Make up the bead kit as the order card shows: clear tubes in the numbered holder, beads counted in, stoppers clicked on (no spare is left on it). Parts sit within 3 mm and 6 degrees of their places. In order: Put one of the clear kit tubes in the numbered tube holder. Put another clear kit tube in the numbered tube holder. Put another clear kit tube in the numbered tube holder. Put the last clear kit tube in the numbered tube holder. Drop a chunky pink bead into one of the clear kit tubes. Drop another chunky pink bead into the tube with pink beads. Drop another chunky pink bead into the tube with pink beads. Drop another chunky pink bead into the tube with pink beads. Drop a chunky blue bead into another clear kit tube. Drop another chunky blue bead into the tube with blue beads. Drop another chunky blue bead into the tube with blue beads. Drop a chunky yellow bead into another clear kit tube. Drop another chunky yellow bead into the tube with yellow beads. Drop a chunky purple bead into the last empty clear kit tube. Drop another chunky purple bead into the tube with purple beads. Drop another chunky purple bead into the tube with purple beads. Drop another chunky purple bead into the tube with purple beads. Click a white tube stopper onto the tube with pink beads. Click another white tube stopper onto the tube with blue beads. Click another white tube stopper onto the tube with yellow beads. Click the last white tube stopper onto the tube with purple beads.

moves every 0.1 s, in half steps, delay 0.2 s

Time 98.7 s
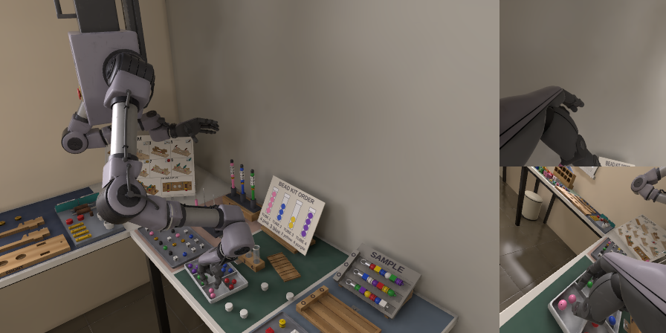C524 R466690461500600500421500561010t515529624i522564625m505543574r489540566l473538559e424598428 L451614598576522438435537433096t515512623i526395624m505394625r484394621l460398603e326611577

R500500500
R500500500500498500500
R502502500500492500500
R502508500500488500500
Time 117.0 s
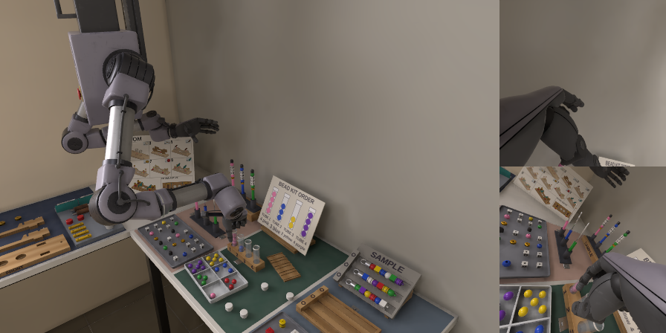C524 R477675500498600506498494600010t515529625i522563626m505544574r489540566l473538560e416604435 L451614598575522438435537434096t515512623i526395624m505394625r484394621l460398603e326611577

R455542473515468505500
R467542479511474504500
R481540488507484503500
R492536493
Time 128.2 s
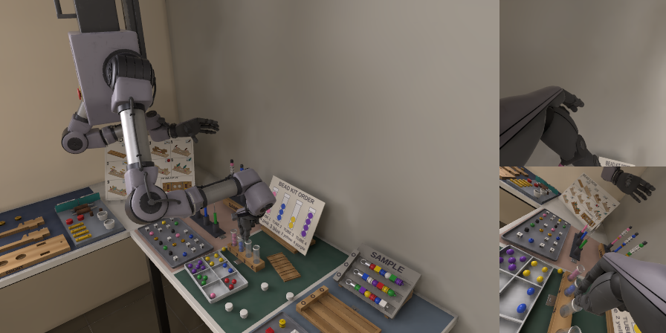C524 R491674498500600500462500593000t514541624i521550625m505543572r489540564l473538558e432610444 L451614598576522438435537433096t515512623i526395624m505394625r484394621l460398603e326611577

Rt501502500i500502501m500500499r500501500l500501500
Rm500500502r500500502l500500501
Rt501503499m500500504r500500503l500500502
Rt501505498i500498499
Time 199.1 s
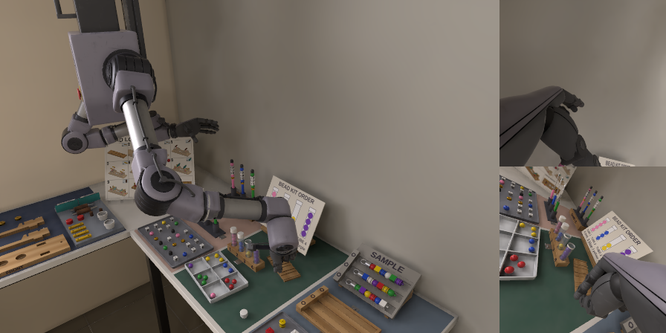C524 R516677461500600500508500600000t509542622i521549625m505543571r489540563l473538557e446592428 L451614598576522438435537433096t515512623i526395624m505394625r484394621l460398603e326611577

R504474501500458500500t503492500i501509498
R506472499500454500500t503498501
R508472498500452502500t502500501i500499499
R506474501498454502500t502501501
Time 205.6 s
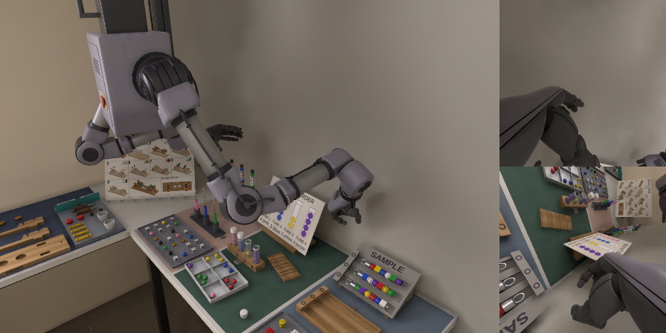C524 R575654488556580523428532562017t515524624i522569625m505544574r489540566l473538559e492611441 L478614572578522441437537431096t515512623i526395624m505394625r484394621l460398603e353611547

R475502518 B505484502
R478500519 B505485502
R478500519 B505486502
R475500518 B505486502
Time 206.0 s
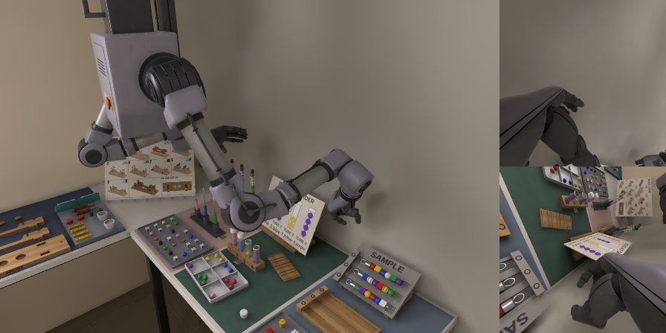C524 R575654488556580523429532562017t515524624i522569625m505544574r489540566l473538559e493613437 L483614567578522441438537431096t515512623i526395624m505394625r484394621l460398603e358611542

R479500517 B505486502
R483500514500502500500 B504487502
R479500517 B504487501
R481500514 B504488501
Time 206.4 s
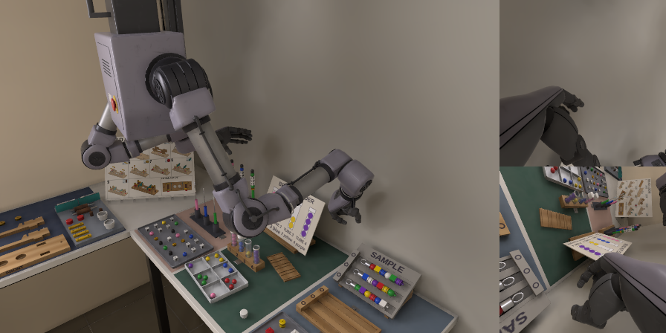C524 R576654488556580523428532562017t515524624i522569625m505544574r489540566l473538559e494616435 L487614563578522442438537431096t515512623i526395624m505394625r484394621l460398603e363611537

R485500514 B504489501
R485500514 B503489502
R485500514 B503490502
R486500509 B503491501
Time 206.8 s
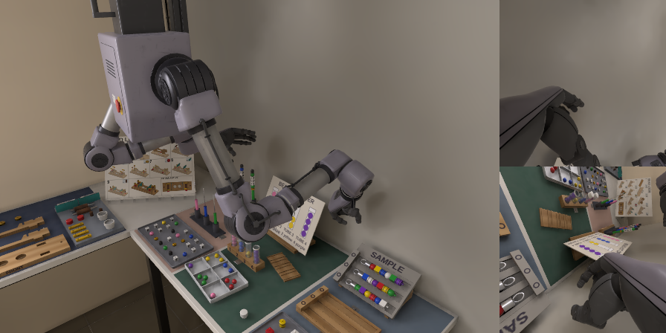C524 R576654488556580523429532562017t515524624i522569625m505544574r489540566l473538559e495617434 L491614560578522442438537430096t515512623i526395624m505394625r484394621l460398603e366611533

R488500511 B503492501
R490500508 B503493501
R490500508 B502493501
R490500508 B502494500
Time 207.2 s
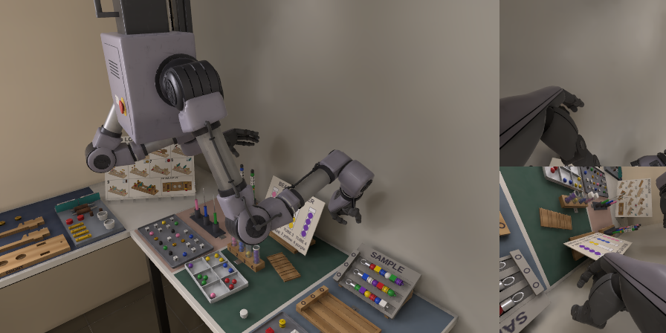C524 R576654488556580523428532562017t515524624i522569625m505544574r489540566l473538559e496619434 L494614557579522442439537430096t515512623i526395624m505394625r484394621l460398603e369611530

R491500506 B501495500
R493502506 B501496501
B501497501
R498500500 B501498500
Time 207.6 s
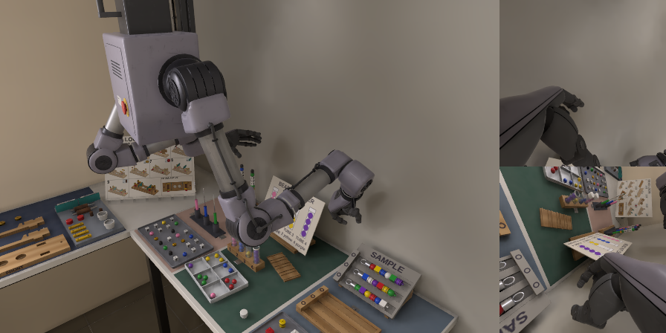C524 R576654488556580523428532562017t515524624i522569625m505544574r489540566l473538559e496620433 L496614555579522442439537430096t515512623i526395624m505394625r484394621l460398603e371611528

R498498502
hold
hold
hold
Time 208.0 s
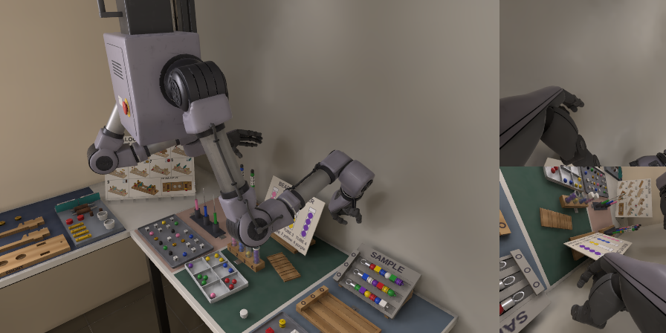C524 R576654488556580523428532562017t515524624i522569625m505544574r489540566l473538559e496620433 L497614555579522443439537430096t515512623i526395624m505394625r484394621l460398603e372611527

R496506501499506506500
R491512504497514513500
R487518507496520519500
R485522507495524524500
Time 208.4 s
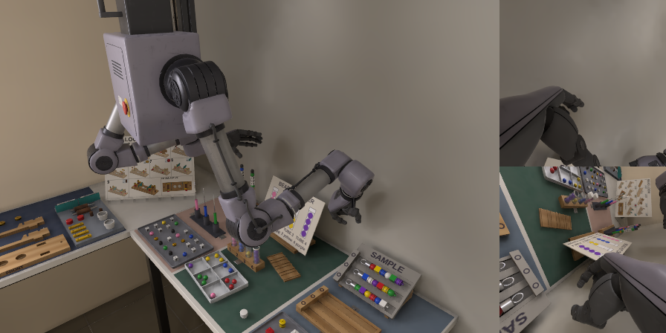C524 R575655488555581522429531563017t515524624i522569625m505544574r489540566l473538559e496620434 L497614555579522443439537430096t515512623i526395624m505394625r484394621l460398603e372611527

R485524505493526526500
R485524507493526526500
R485524507493528526500
R485526507493530526500
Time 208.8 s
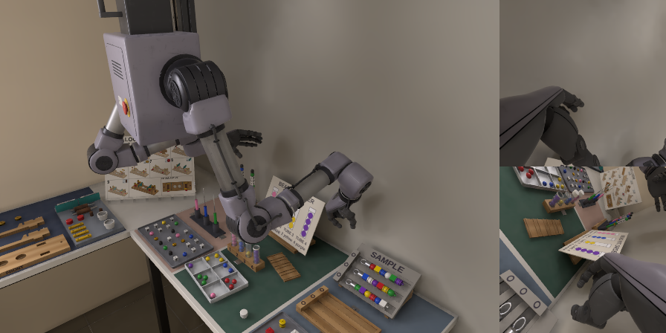C524 R572659489543589511436522573017t515524624i522569625m505544574r489540566l473538559e496621439 L497614555579522443439537430096t515512623i526395624m505394625r484394621l460398603e372611527

R483526508494528528500
R483526506496528528500
R485526505494528528500
R485528505493528526500
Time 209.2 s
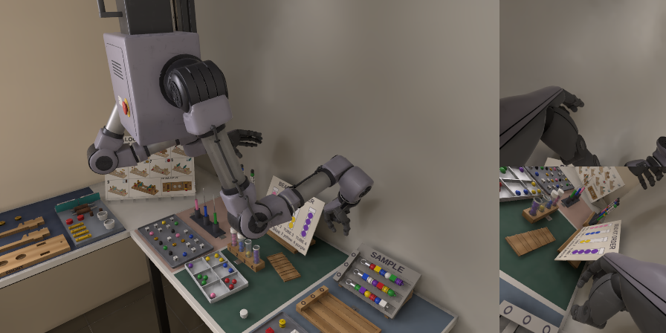C524 R568665490526597499449515584017t515524624i522569625m505544574r489540566l473538559e497621443 L496614555579522443439537430096t515512623i526395624m505394625r484394621l460398603e372611527

R485528507493528526500
R485526505495528526500
R484526503495528526500
R486528503494528528500
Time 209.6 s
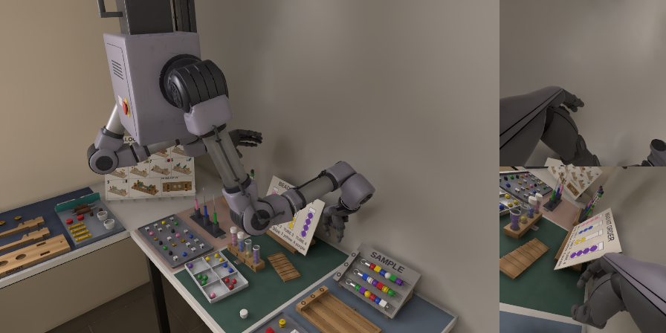C524 R564671491507599492463511592017t515524624i522569625m505544574r489540566l473538559e498620446 L497614555579522443439537430096t515512623i526395624m505394625r484394621l460398603e372611527

R487528505494528528500
R487526505495528526500
R484528503495528526500
R484530503493528526500
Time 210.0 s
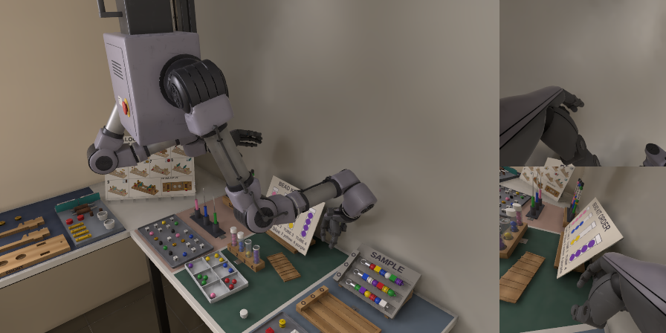C524 R560677492482598488483509598017t515524624i522569625m505544574r489540566l473538559e501619448 L497614555579522443439537430096t515512623i526395624m505394625r484394621l460398603e372611527

R485530505493528526500
R484528503493528526500
R484528501495526526500
R486528503495526524500
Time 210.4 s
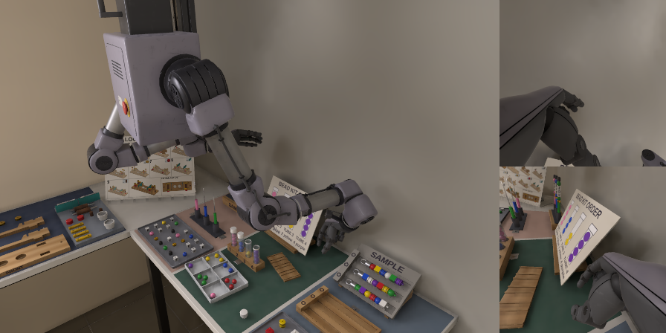C524 R556683493461591489502513599017t515524624i522569625m505544574r489540566l473538559e503618449 L497614555579522443439537430096t515512623i526395624m505394625r484394621l460398603e372611527

R488524503495524522500
R490518502496518517500
R494514499498512511500
R496508501499508506500
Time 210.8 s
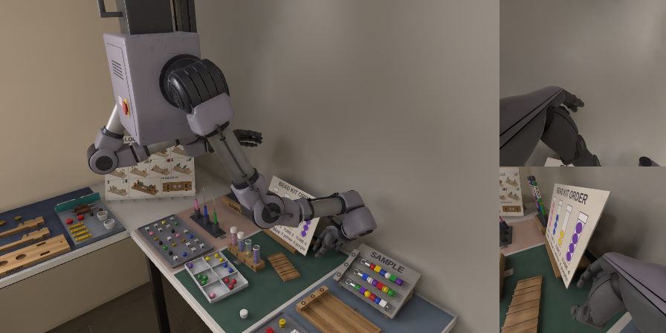C524 R552689494443582495518519597017t515524624i522569625m505544574r489540566l473538559e505617450 L497614555579522443439537430096t515512623i526395624m505394625r484394621l460398603e372611527

R498504500
hold
R500500500500500500500
hold
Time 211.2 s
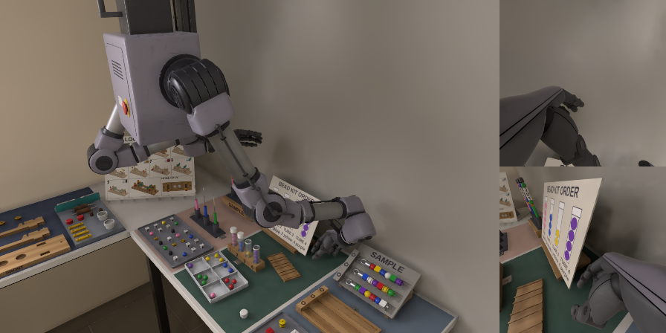C524 R550691494438578498523521595017t515524624i522569625m505544574r489540566l473538559e506617450 L497614555579522443439537430096t515512623i526395624m505394625r484394621l460398603e372611527

hold
R497500505500500502500
R495500507501500504500
R494500510503500503500
R494500510503500503500
R494502510501500506500
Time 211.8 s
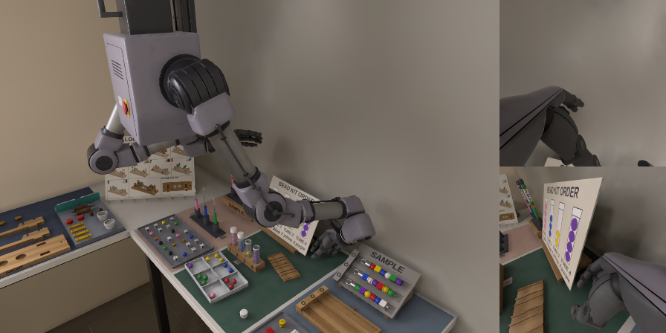C524 R550691495437577498523521595017t515524624i522569625m505544574r489540566l473538559e507617450 L497614555579522443439537430096t515512623i526395624m505394625r484394621l460398603e372611527

R494502510501500506500
R494500510503500503500
R494500510503500503500
R494502510501500504500
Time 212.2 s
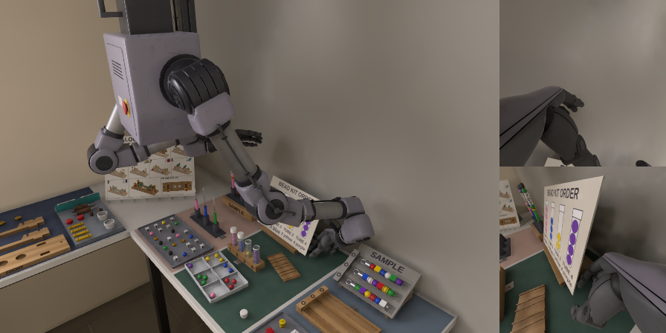C524 R548691497434575499522520595017t515524624i522569625m505544574r489540566l473538559e508616452 L497614555579522443439537430096t515512623i526395624m505394625r484394621l460398603e372611527

R496500509501500504500
R494500510501500506500
R494502510503500505500
R494502510503500503500
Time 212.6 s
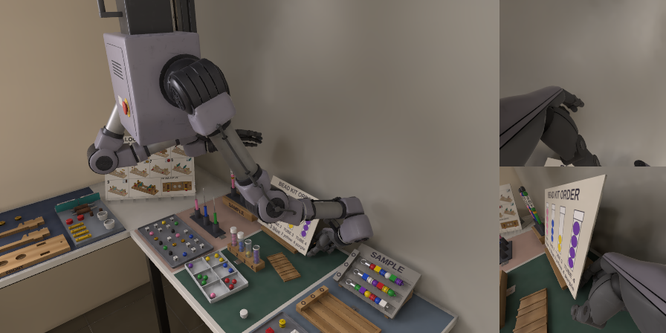C524 R547691499432573500522520596017t515524624i522569625m505544574r489540566l473538559e508616453 L497614555579522443439537430096t515512623i526395624m505394625r484394621l460398603e372611527

R494500510503502503500
R494500510501502504500
R493502508501500504500
R494502510503500503500
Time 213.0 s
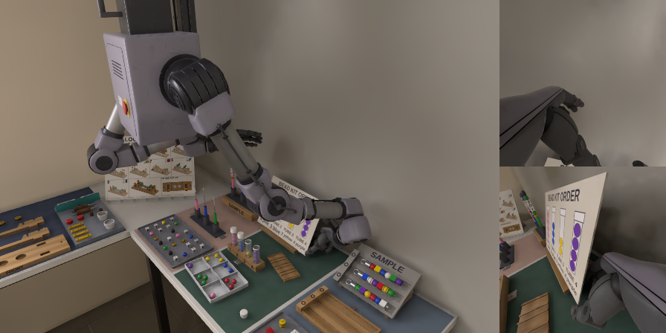C524 R545691501429571502522519596017t515524624i522569625m505544574r489540566l473538559e509615455 L497614555579522443439537430096t515512623i526395624m505394625r484394621l460398603e372611527

R494500510503500505500
R494500510
R494500510501500504500
R493502508
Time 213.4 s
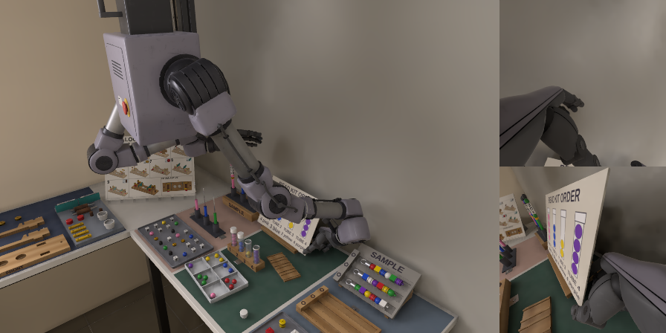C524 R544691503427568503521518596017t515524624i522569625m505544574r489540566l473538559e510615456 L497614555579522443439537430096t515512623i526395624m505394625r484394621l460398603e372611527

R493502508500500502500
R494502510
R494502510
R493504506
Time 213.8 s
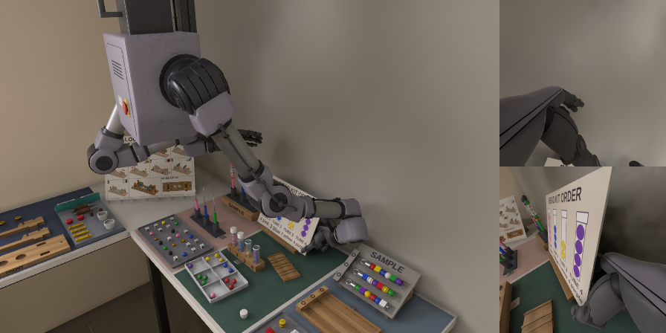C524 R542691505426567503521518596017t515524624i522569625m505544574r489540566l473538559e510614458 L497614555579522443439537430096t515512623i526395624m505394625r484394621l460398603e372611527

R494508501
R496510499
R498508498
R499504496
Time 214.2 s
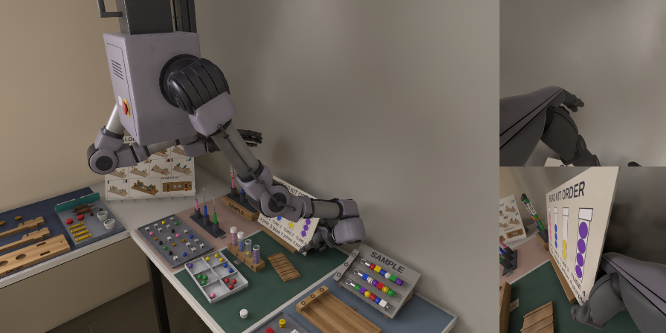C524 R541693506426567503521518596017t515524624i522569625m505544574r489540566l473538559e510614459 L496614555579522443439537430096t515512623i526395624m505394625r484394621l460398603e372611527

R503502493
R507500492
R507498492
R507498492
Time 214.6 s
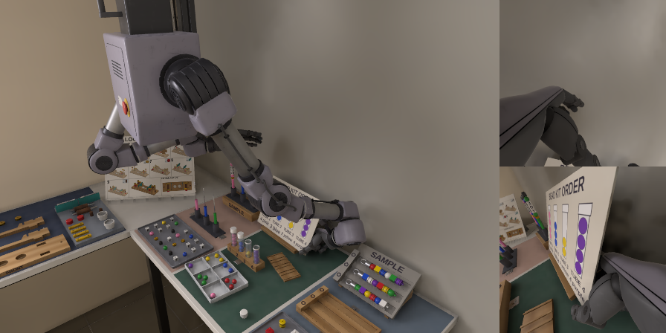C524 R541694505426567503521518596017t515524624i522569625m505544574r489540566l473538559e510614459 L496614555579522443439537430096t515512623i526395624m505394625r484394621l460398603e372611527

R505498493
R507496492500500498500
R507496492499500496500
R506496490497500495500
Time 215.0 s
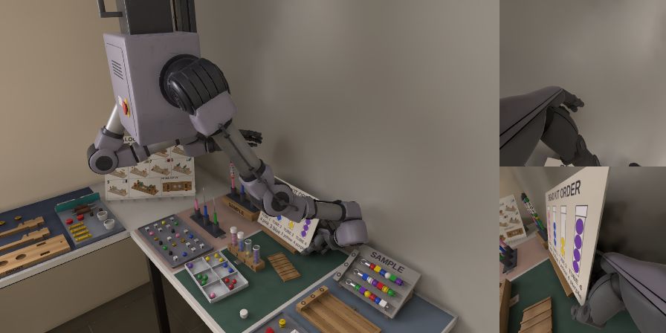C524 R543693504426567503521518596017t515524624i522569625m505544574r489540566l473538559e511614458 L497614555579522443439537430096t515512623i526395624m505394625r484394621l460398603e372611527

R507496492
R508496492499500496500
R508496492499500496500
R506496490497500495500
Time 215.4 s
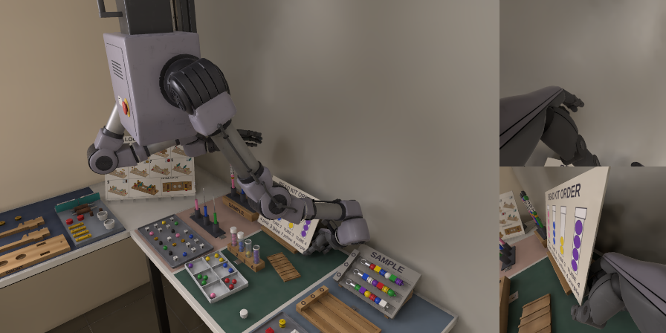C524 R544692502428569502521519596017t515524624i522569625m505544574r489540566l473538559e510615456 L496614555579522443439537430096t515512623i526395624m505394625r484394621l460398603e372611527

R507498492
R505498495500500498500
hold
hold
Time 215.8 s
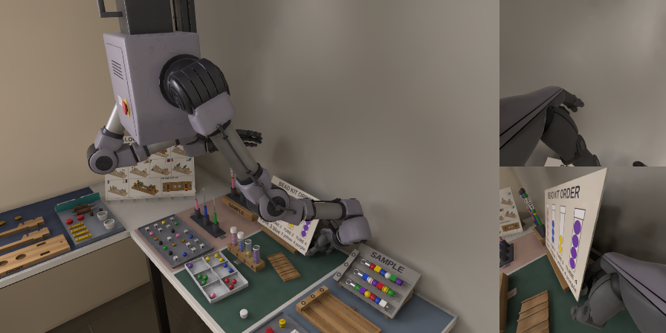C524 R546692500430571501522520596017t515524624i522569625m505544574r489540566l473538559e509615454 L496614555579522443439537430096t515512623i526395624m505394625r484394621l460398603e372611527

hold
hold
R499500504
R498500509
R496500511
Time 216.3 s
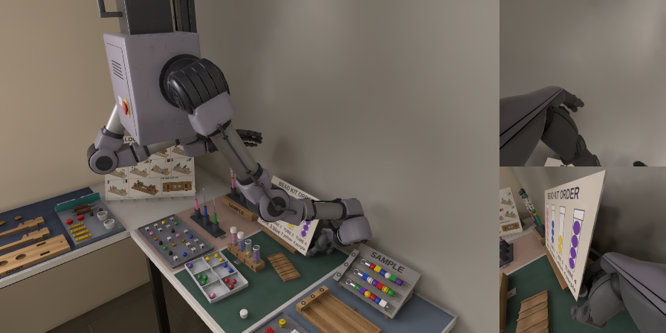C524 R546691500430572502522519596017t515524624i522569625m505544574r489540566l473538559e509615454 L497614555579522443439537430096t515512623i526395624m505394625r484394621l460398603e372611527

R494502511
R494504510
R493504508498500500500
R493506506
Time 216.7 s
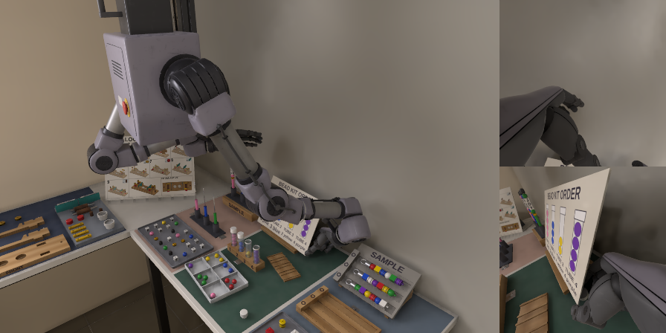C524 R545692502430572502522519596017t515524624i522569625m505544574r489540566l473538559e508616455 L497614555579522443439537430096t515512623i526395624m505394625r484394621l460398603e372611527

R493508504498502502500
R492510502498506502500
R496508499502510500500
R495508495502514498500
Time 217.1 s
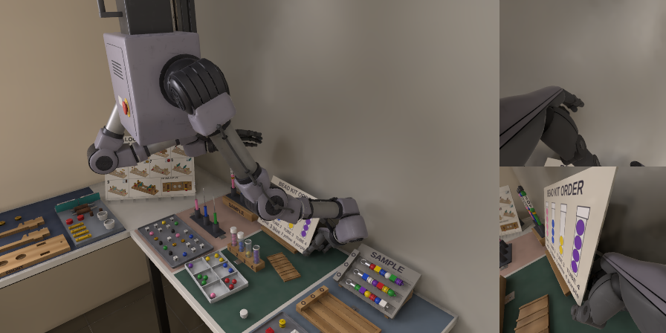C524 R544693503430571501522521595017t515524624i522569625m505544574r489540566l473538559e508616457 L497614555579522443439537430096t515512623i526395624m505394625r484394621l460398603e372611527

R498508492502514498500
R500508492502510498500
R506504490499506496500
R506502490
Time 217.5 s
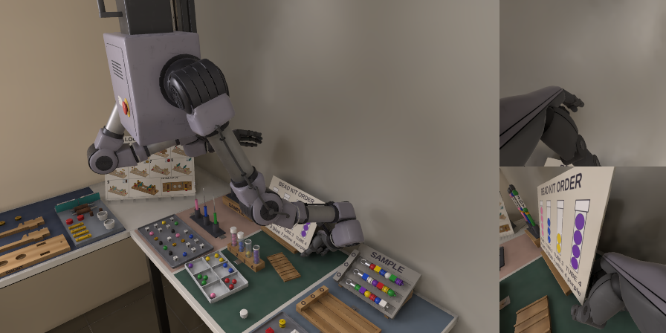C524 R543695503431572508531520593017t515524624i522569625m505544574r489540566l473538559e504618453 L496614555579522442439537430096t515512623i526395624m505394625r484394621l460398603e372611527

R507502492
R507500492
R506500490500500498500
R506500490
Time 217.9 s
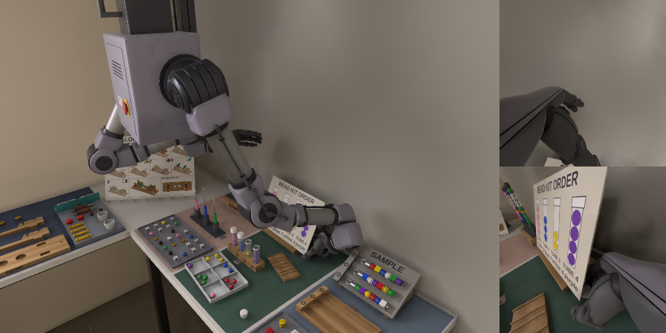C524 R544696501432573509534519592017t515524624i522569625m505544574r489540566l473538559e503618451 L496614555579522443439537430096t515512623i526395624m505394625r484394621l460398603e372611527

R506500490
R508498490
R508500490
R506500490498500498500
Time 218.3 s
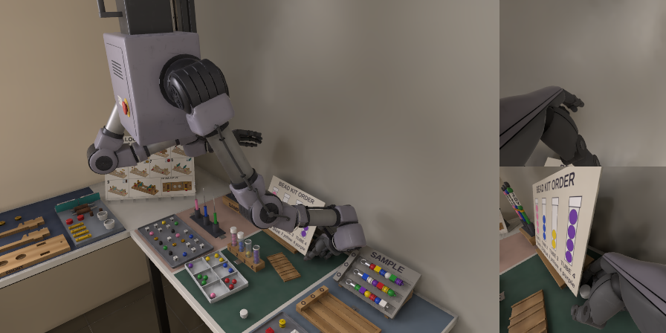C524 R545696499433573509534519592017t515524624i522569625m505544574r489540566l473538559e504618450 L496614555579522443439537430096t515512623i526395624m505394625r484394621l460398603e372611527

R506500490497500497500
R504500491495502495500
R504498491494502493500
R504498491494502493500
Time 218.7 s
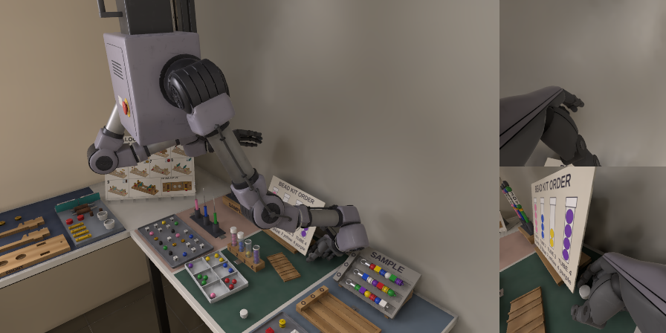C524 R547695497434574509534520592017t515524624i522569625m505544574r489540566l473538559e505618449 L497614555579522443439537430096t515512623i526395624m505394625r484394621l460398603e372611527

R504498491497502495500
R506498490497502495500
R506498490496500493500
R506498490494500493500
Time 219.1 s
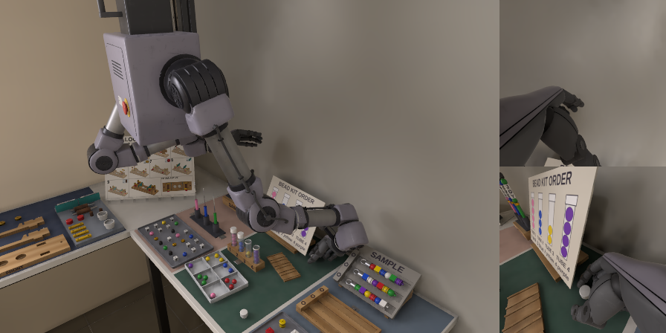C524 R548695495437578507537522591017t515524624i522569625m505544574r489540566l473538559e502619447 L497614555579522443439537430096t515512623i526395624m505394625r484394621l460398603e372611527

R504500491494500493500
R505500495495500495500
hold
hold
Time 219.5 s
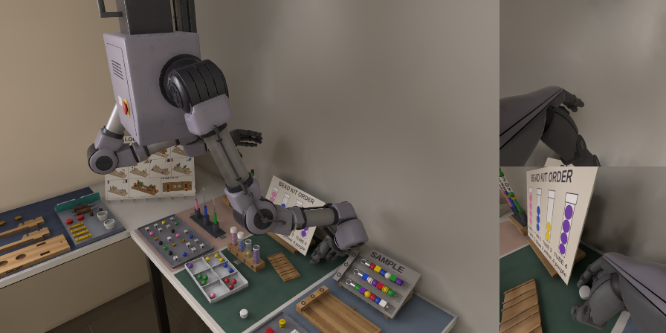C524 R550695493441581504538523590017t515524624i522569625m505544574r489540566l473538559e500620446 L497614555579522443439537430096t515512623i526395624m505394625r484394621l460398603e372611527

hold
R498496502499502496500
R499494506500504490500
R498494511499504486500
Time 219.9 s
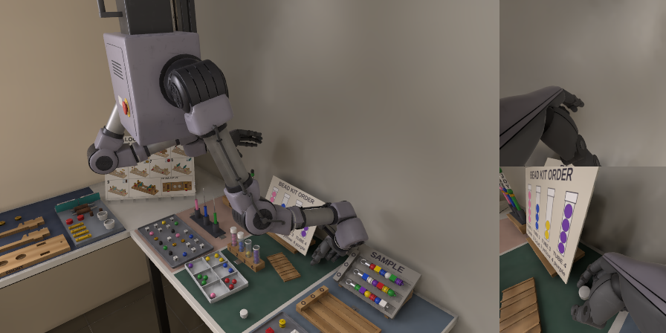C524 R550695492442582503538524589017t515524624i522569625m505544574r489540566l473538559e500620446 L497614555579522443439537430096t515512623i526395624m505394625r484394621l460398603e372611527

R500492510496506482500
R501496506495508477500
R500500502494508475500
R498502498496508474500
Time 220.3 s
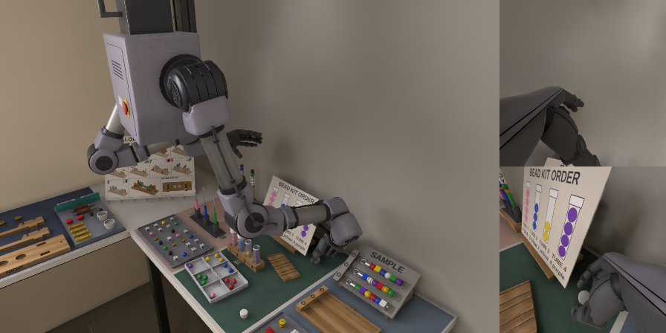C524 R550694494451587504544521588017t515524624i522569625m505544574r489540566l473538559e493622445 L497614555579522443439537430096t515512623i526395624m505394625r484394621l460398603e372611527

R500502500496510474500
R500504498494510475500
R500504498494508473500
R500502500496508474500
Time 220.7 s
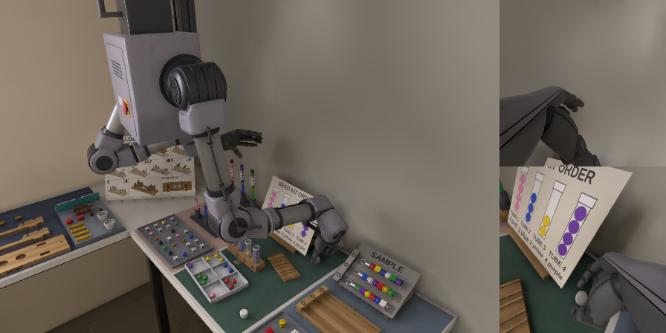C524 R551694494468595504553514584017t515524624i522569625m505544574r489540566l473538559e483624444 L497614555579522442439537430096t515512623i526395624m505394625r484394621l460398603e372611527

R500502498496508474500
R500502498495508477500
R500502500496506480500
R500504500497506484500
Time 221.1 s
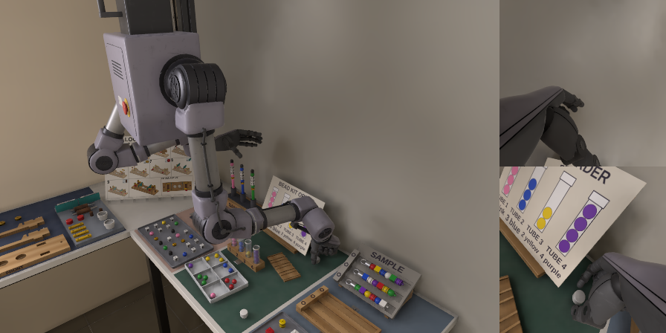C524 R552695494488599502560506580017t515524624i522569625m505544574r489540566l473538559e472624445 L497614555579522442439537430096t515512623i526395624m505394625r484394621l460398603e372611527

R500502500497504488500
hold
R500500500
hold
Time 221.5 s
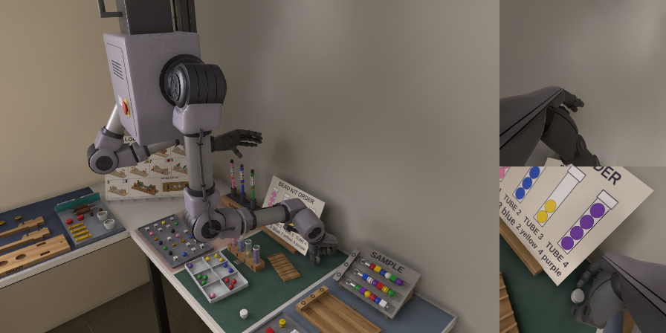C524 R552695494499600500564501577017t515524624i522569625m505544574r489540566l473538559e467624447 L497614555579522443439537430096t515512623i526395624m505394625r484394621l460398603e372611527

hold
R502500500i500499500
Rt501503500i500496500
hold
R500498500t500503500i499496500
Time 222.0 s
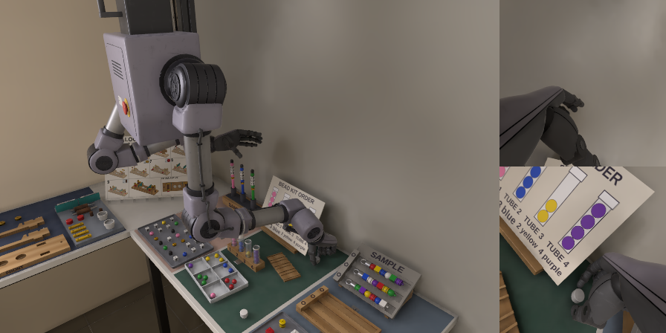C524 R552695494500600500564500577017t515524624i522569625m505544574r489540566l473538559e466624447 L496614555579522443439537430096t515512623i526395624m505394625r484394621l460398603e372611527

R500486500t500503500i500496500
R498470500i500496500
R491448496500496500500t500503500i500496500
R479430488500488500500t500503500i500496500
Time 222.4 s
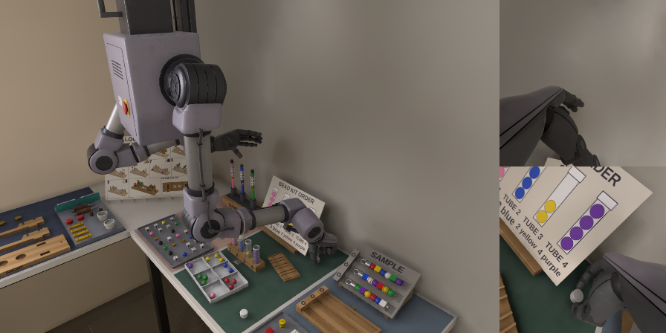C524 R553694493500600500564500577011t515528624i522564625m505544574r489540566l473538559e466624447 L497614555579522443439537430096t515512623i526395624m505394625r484394621l460398603e372611527

R455432471500470500500t500503500i500496500
R431442458500456500500t500503500i500495500
R415448449500448502500t500503500i500495500
R415456449500448502500t500503500i500495500
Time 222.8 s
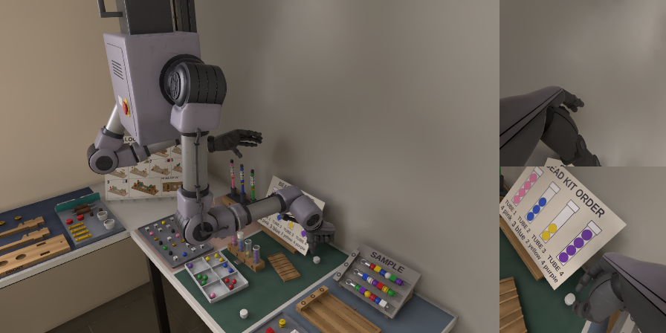C524 R548681491501600500555500583006t515531624i522559625m505544574r489540566l473538559e461624442 L497614555579522442439537430096t515512623i526395624m505394625r484394621l460398603e372611527

R429464458500456502500t500503500i500495500
R441470466500464502500t500503501i500495500
R460480476500474502500t500503501
R474488485500484502500t500504500
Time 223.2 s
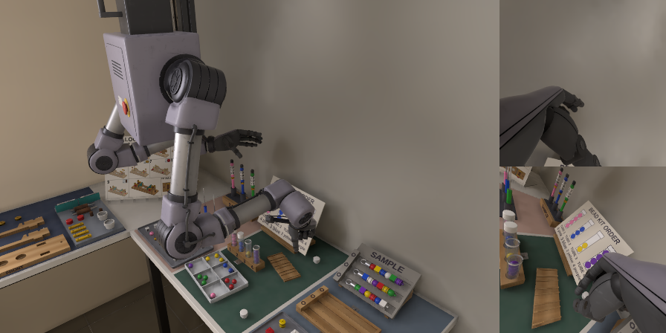C524 R531671480501600500523500597000t515534624i521554626m505544574r489540566l473538559e454620424 L497614555579522442439537430096t515512623i526395624m505394625r484394621l460398603e372611527

R489496494500492502500t500506500
Rt500506500
R500500500t500505498i499495498m500500499
Rt501510496i499490496m500500497r500500498l500500498
